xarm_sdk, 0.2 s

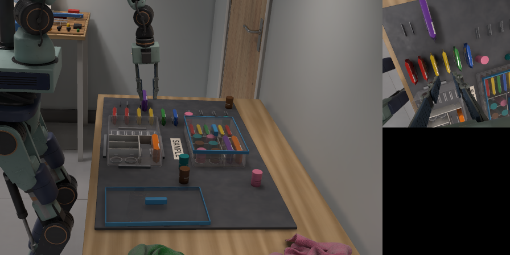R 413 46 131, 10 -1 -100, 100 1 10, 36. Base. Camera 298 -1783 822, 14 90 -41, 99 -12 8
arm.set_servo_cartesian([413.2, 46.3, 131.0, 174.3, 0.7, 90.2])
arm.set_gripper_position(219)
base.move(0.0, 0.0, 0.0)

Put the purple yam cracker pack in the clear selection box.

arm.set_servo_cartesian([412.8, 98.9, 131.0, 175.9, 0.4, 90.2])
base.move(-0.1, -0.2, 0.0)
